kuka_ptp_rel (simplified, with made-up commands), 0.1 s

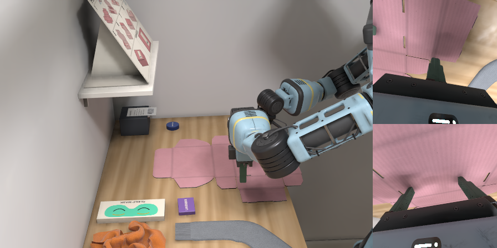R joints 44 27 -55 93 31 -74 29, 488 -129 798, 34 14 -93, -37 93 0, 110. L joints 70 21 -83 86 62 -84 85, 448 82 827, 0 0 -100, -35 94 0, 0. Torso joints 503. Base. Camera 79 1449 1716, 34 -83 -44, -93 -35 -5

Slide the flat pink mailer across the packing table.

R: PTP_REL {A1 -1.31, A2 1.28, A3 0.05, A4 2.48, A5 -0.52, A6 -0.38, A7 0.91}
R: GRIP(110.0)
L: GRIP(0.2)
